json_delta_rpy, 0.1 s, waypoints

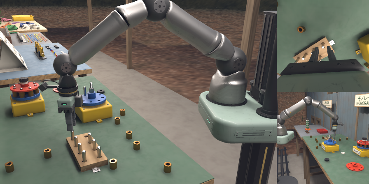R 652 156 81, 0 0 -100, -4 -100 0, 29. Base. Camera 434 1013 527, -3 -94 -35, -100 3 0

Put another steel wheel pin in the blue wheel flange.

{"arm": {"position": {"x": 0.0, "y": -1.0, "z": -15.0}, "rotation": {"roll": 0.0, "pitch": 0.0, "yaw": -0.4}}, "base": {"forward": -0.1, "left": 0.3, "turn_left": 0.0}}
